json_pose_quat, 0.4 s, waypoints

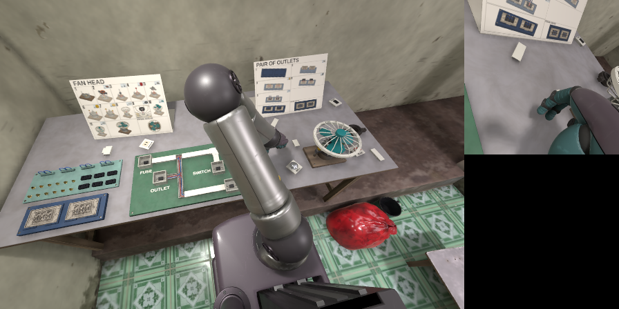R 460 -140 910, 1 0 -100, 63 -78 0, 70, tips 15 4 124, 24 89 126, 6 89 126, -10 40 66, -21 39 60. Base. Camera 11 140 1608, 54 -11 -84, -20 -98 0
{"arm": {"position": [0.460, -0.140, 0.910], "rotation": [0.001, 0.943, 0.334, 0.003], "gripper": 0.070, "thumb": [0.015, 0.004, 0.124], "index": [0.024, 0.089, 0.126], "middle": [0.006, 0.089, 0.126], "ring": [-0.010, 0.040, 0.066], "little": [-0.021, 0.039, 0.060]}, "base": [0.000, 0.000, 0.000]}

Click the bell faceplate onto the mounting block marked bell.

{"arm": {"position": [0.376, -0.250, 0.908], "rotation": [-0.001, 0.963, 0.268, 0.000], "index": [0.023, 0.089, 0.125], "middle": [0.006, 0.089, 0.125], "little": [-0.021, 0.039, 0.059]}}
